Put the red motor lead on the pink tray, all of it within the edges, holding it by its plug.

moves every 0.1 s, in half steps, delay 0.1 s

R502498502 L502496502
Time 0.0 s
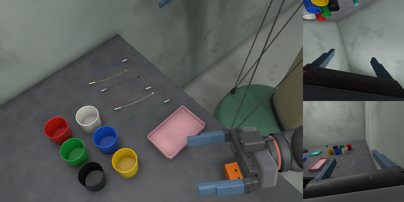C558 R490642444432507427427491567110e646649524 L513618290401507491505457410110e687637328

L496500510494500496500
L489504522486500492500
L477510539476500487500
L466516555463502479500
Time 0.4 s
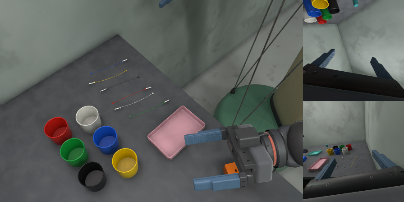C558 R490642444432507427427491567110e646649524 L511619292401510491503451413110e685639330

L456522569453504473500
L450528578449506470485e433532534
L449534584445510466500
L451538586445514464470
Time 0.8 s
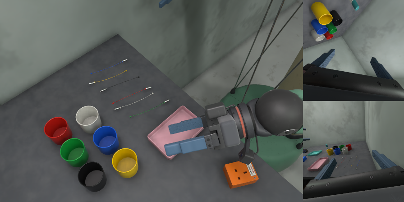C558 R490642444432507427427492567110e646649524 L501625307404526488488426434110e673647340

L451542586445516462500
L453544584447518462478e427512476
L453546586447522462500e423506458
L457546581451526462486e420504452
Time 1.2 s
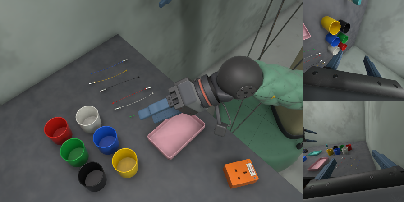C558 R490642444432507427427492567110e646649524 L491633323412544485463414466065e658651339

L455548583453530461500e408500449
L457552581455530461485e402496449
L456554577457532459500
L458558577457536459486
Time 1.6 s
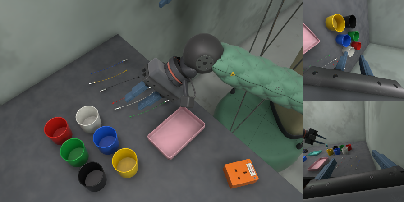C558 R490642444432507427427492567110e646649524 L480646342425564482434426512036e641651330

L458558575461538461500
L460562573465540459493e387484474
L460566569467542459500e385482478
L460572565469546459500e386480488
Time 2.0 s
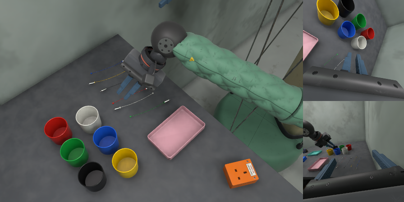C558 R490642444432507427427492567110e646649524 L471659357441578480425456549015e619649323

L462576557473546459500e392478497
L463578547475546459500e398476501
L469574533481540465500e414478505
L477564519487532472500
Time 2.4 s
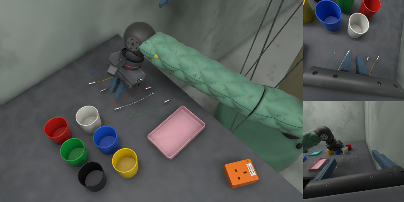C558 R490642444432507427427492567110e646649524 L462677368459589479438490578015e597644321

L486546508491522482500
L492530502
L498516500
hold
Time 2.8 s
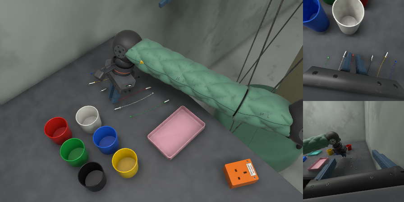C558 R490642444432507427427492567110e647649524 L459686370466592479448501585015e589642321

hold
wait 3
L502494498
hold
hold
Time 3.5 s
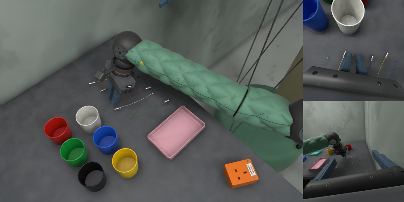C558 R490642444432507427427492567110e646649524 L459687370466592479448500585015e589642322

hold
L502500500
L500504498500502500500
L498506498
L496508498
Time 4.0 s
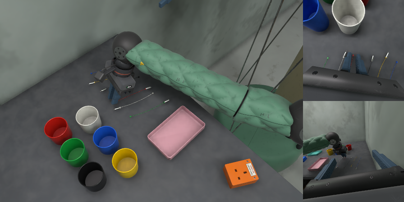C558 R490642444432507427427492567110e646649524 L459687369466592479448500586015e589642322

L496508498
L498506498
L498504498
L500502500
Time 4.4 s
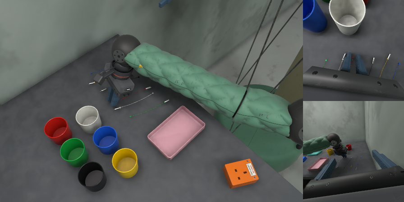C558 R490642444432507427427492567110e646649524 L458689369466592479449500586015e588642322

L500502498
L500502498
L500502498
L500500500
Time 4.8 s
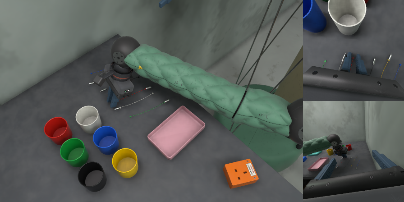C558 R490642444432507427427492567110e646649524 L457690368466592479449500586015e588642322

L500500500
L500502498
L502498500
hold
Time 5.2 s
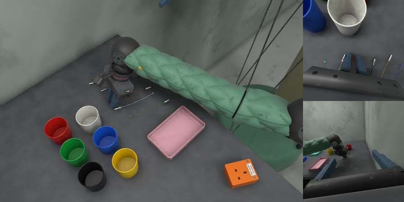C558 R490642444432507427427492567110e646649524 L457690368466592480449500586015e588642322

hold
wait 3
L502498500500500500485
hold
hold
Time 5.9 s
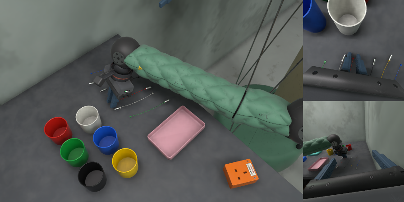C558 R490642444432507427427492567110e646649524 L457690368466592479449500586015e588642322

hold
hold
hold
L502492500
L504478502
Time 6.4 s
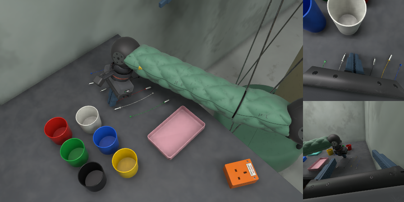C558 R490642444432507427427492567110e646649524 L457690368466592480449500586003e588642322

L510458506
L524440511
L543426519
L563428528
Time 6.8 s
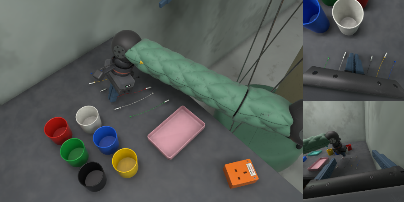C558 R490642444432507427427492567110e646649524 L459683370466592480449500586003e589642321

L575434534500500500500e528506491
L581442537e530506493
L579448538
L569448532
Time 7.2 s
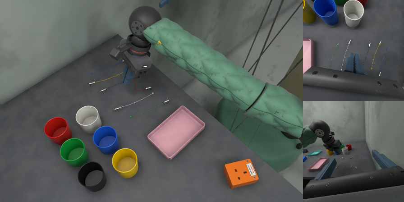C558 R490642444432507427427492567110e647649524 L474669376465592480449500586003e596643319

L559438522500502498500
L544424505
L538414489500504500500e493490478
L537412471500506500500e495484464
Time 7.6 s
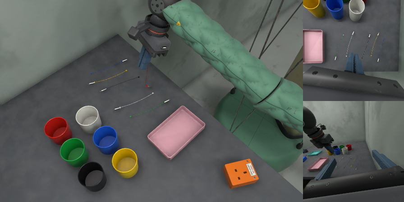C558 R490642444432507427427492567110e646649524 L486656381466592480450500586003e600644319

L543420457500508498500e505480454
L552432446500510498500
L560456438500510498500
L568478430502512498500
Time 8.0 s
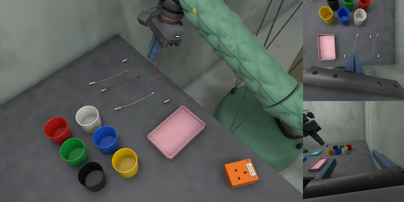C558 R490642444432507427427492567110e646649524 L495640373465592482455500589003e603640309

L572492428502514498500
L572496430500514498500
L568498432500512498500
L558498440500510498500e572450426
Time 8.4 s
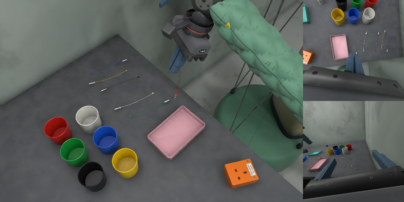C558 R490642444432507427427491567110e646649524 L510637358465593487464499593003e620633292

L550508448500510498500
L541528461500508498500
L533544473500506498500
L523546481500504500500
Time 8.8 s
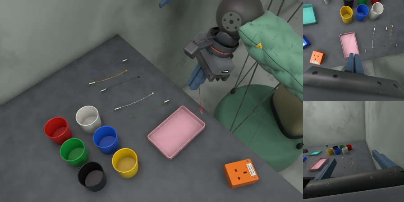C558 R490642444432507427427491567110e646649524 L520639347465593489470499595003e635623279

L514536490
L506518496
hold
hold
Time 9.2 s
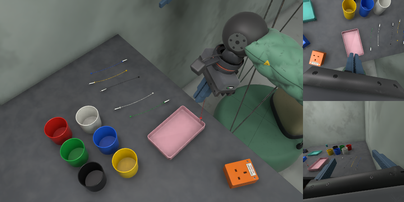C558 R490642444432507427427491567110e646649524 L524648343465593491472499596003e643620277

hold
hold
hold
L502496506
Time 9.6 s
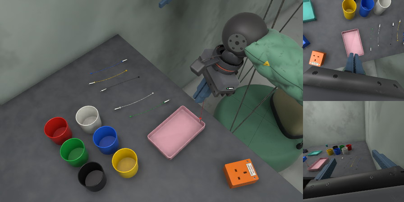C558 R490642444432507427427491567110e646649524 L524648343465593490472499596003e643620277

hold
hold
hold
hold
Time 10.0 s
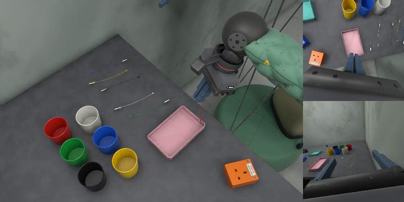C558 R490642444432507427427491567110e646649524 L524648344465593490472499596003e643621277

hold
hold
L502510502
L502524502
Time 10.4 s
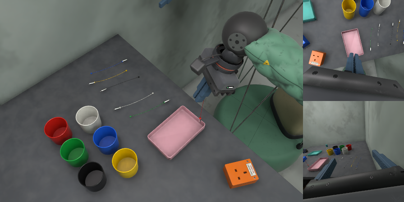C558 R490642444432507427427491567110e646649524 L524648344465593491472499596003e643621277

L500532502
L496534502
L484540499
L470544495
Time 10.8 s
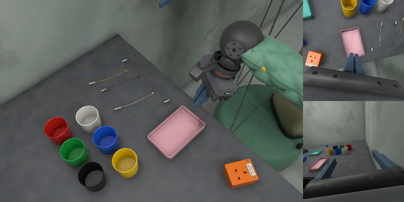C558 R490642444432507427427491567110e646649524 L523655344465593490472499596003e644622278

L446550490
L428552486498500500500
L421554484
L423558484
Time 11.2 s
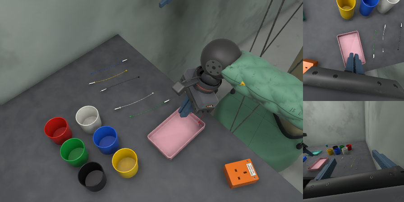C558 R490642444432507427427491567110e646649524 L514664342465593490472500596003e638626282

L427558484
L432554486
L444538488
L458522491e464506509
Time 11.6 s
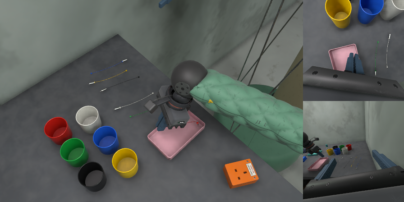C558 R490642444432507427427491567110e646649524 L496679338466593490472500596003e628630288

L494508492
L524504491
L536514493
L530524495
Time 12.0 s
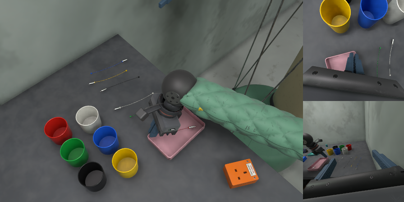C558 R490642444432507427427492567110e646649524 L492682336465593490472500596003e626630288

L516528499
L506526500
L500516502
hold
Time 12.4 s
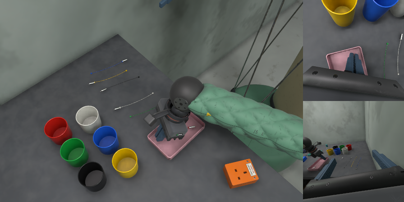C558 R490642444432507427427491567110e646649524 L497688334465593490472500596003e630630288

hold
L504496502
hold
hold
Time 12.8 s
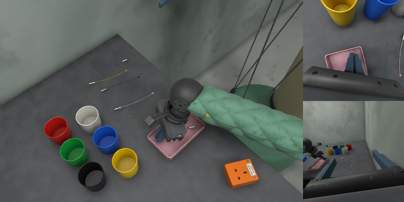C558 R490642444432507427427491567110e646649524 L497689334465593490472500596003e630631288

L502496502500500500510
hold
hold
hold
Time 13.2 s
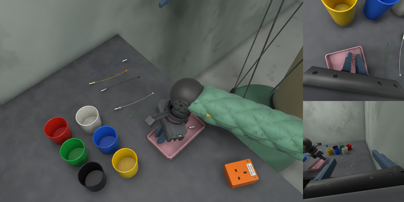C558 R490642444432507427427491567110e646649524 L497689334465593490472500596013e630631288

L502490502
L502478502
L504460504
L510444504
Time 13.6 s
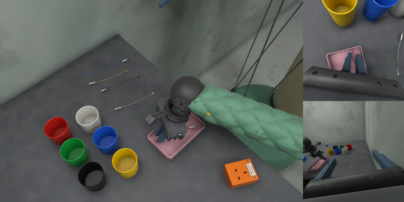C558 R490642444432507427427491567110e646649524 L497686335465593490472500596013e630630288

L520430507500500500537
L532420511
L547418517
L557424522e521480475
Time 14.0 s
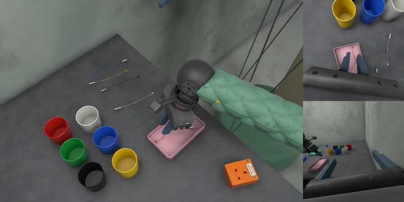C558 R490642444432507427427491567110e646649524 L502672336465593490472500596032e632628284

L561432522
L561446520
L551462518
L538474515
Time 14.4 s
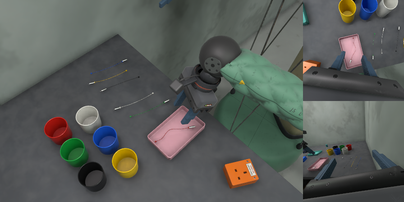C558 R490642444432507427427491567110e646649524 L514659340465593490472500596050e638623279

L522484509
L510492506
hold
hold
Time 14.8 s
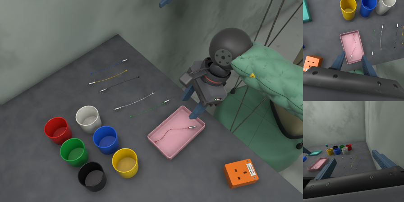C558 R490642444432507427427491567110e646649524 L518657342465593490472500596050e641622279

hold
hold
hold
hold
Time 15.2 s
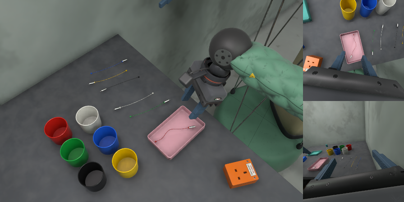C558 R490642444432507427427491567110e646649524 L518657342465593490472500596050e641622279

hold
hold
hold
hold
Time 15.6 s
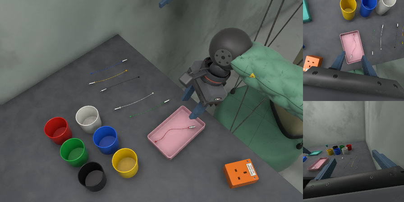C558 R490642444432507427427491567110e646649524 L518657342465593490472500596050e641622279

done
